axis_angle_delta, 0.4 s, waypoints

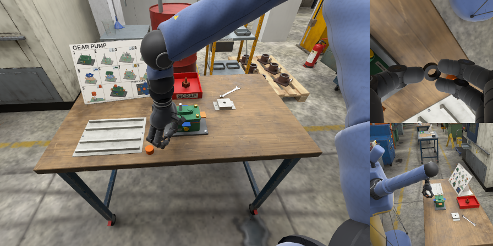R 577 -41 63, 1 1 -100, -66 75 1, 17, tips 0 -21 159, 15 18 160, -15 17 160. Base. Head -12 45. Camera 136 -21 587, 69 -15 -71, -21 -98 0

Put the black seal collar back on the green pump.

position: 6.3 -4.4 8.4; rotation: -0.46 0.86 -0.24 0.2; gripper: 0.2; thumb: 0.0 0.2 -0.1; index: 0.0 -0.4 -0.1; middle: 0.0 -0.2 -0.1
base: 0.0 0.0 0.0
